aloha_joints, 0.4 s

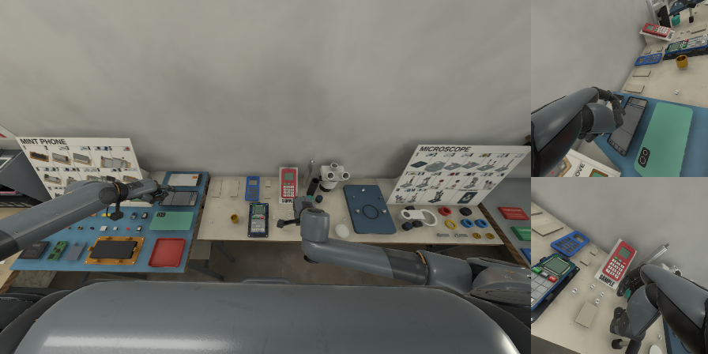R joints 14 53 -73 125 -10 -73 92, 389 -116 106, -1 2 -100, 100 -9 -1, 9, tips 17 28 107, 26 64 109, 6 43 74, -13 40 66. L joints -21 84 -13 113 90 -27 -28, 425 417 141, 1 0 -100, -82 57 -1, 0, tips 35 -77 95, 30 -110 121, 6 -40 65, -13 -37 59. Torso joints 774. Base. Camera 122 2 757, 56 1 -83, 2 -100 0
[-0.370, 1.468, -0.220, 1.970, 1.572, -0.463, -0.488, 0.00, 0.035, -0.077, 0.095, 0.030, -0.110, 0.121, 0.006, -0.040, 0.065, -0.013, -0.037, 0.059, 0.242, 0.931, -1.271, 2.175, -0.173, -1.277, 1.602, 0.10, 0.017, 0.028, 0.107, 0.026, 0.064, 0.109, 0.006, 0.043, 0.074, -0.013, 0.040, 0.066, 0.774, 0.000, 0.000, 0.000]

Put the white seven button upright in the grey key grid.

[-0.370, 1.469, -0.220, 1.970, 1.571, -0.463, -0.487, 0.00, 0.035, -0.077, 0.095, 0.029, -0.110, 0.121, 0.006, -0.040, 0.065, -0.013, -0.037, 0.059, 0.154, 0.839, -1.136, 2.126, -0.152, -1.564, 1.861, 0.10, 0.017, 0.028, 0.107, 0.025, 0.065, 0.109, 0.006, 0.043, 0.074, -0.013, 0.040, 0.066, 0.774, 0.000, 0.000, 0.000]
